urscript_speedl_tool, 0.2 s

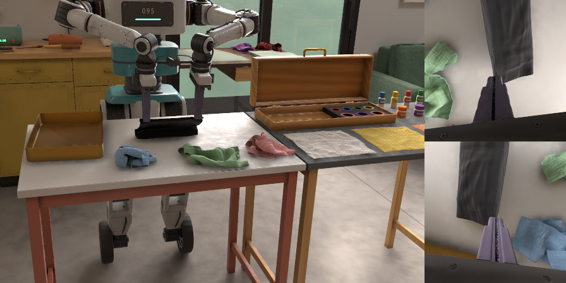R -212 514 1612, -3 99 12, 26 12 -96, 2. L -34 514 1659, -3 99 12, -26 -12 96, 2. Base. Camera 618, 1 35 94, 100 -3 0

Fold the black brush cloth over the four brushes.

speedl(in_tool([-0.001, 0.042, 0.066, 0.12, -0.02, 0.00]), a=5) # right
rq_move(255) # right
speedl(in_tool([-0.001, -0.039, 0.064, -0.14, -0.02, 0.00]), a=5) # left
rq_move(255) # left
set_base([0.000, 0.000, 0.00])
